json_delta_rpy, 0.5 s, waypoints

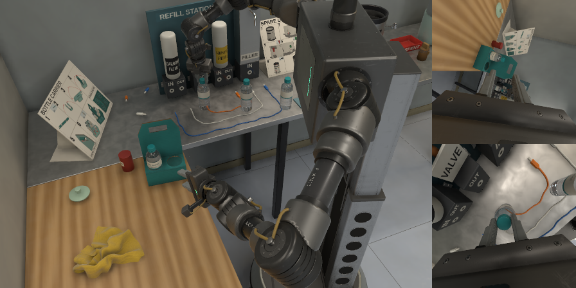R 478 -579 164, -7 -22 -97, -95 30 0, 30. L 503 170 281, 60 -71 -37, 24 -29 93, 36. Base. Camera 359 988 1144, 4 -75 -66, -100 0 -5

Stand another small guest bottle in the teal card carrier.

{"right": {"position": {"x": -17.1, "y": 55.4, "z": 61.7}, "rotation": {"roll": 0.1, "pitch": 0.0, "yaw": 1.6}, "grip": 0.22}, "left": {"position": {"x": 0.2, "y": -0.2, "z": -0.1}}, "base": {"forward": -0.1, "left": 0.0, "turn_left": 0.0}}
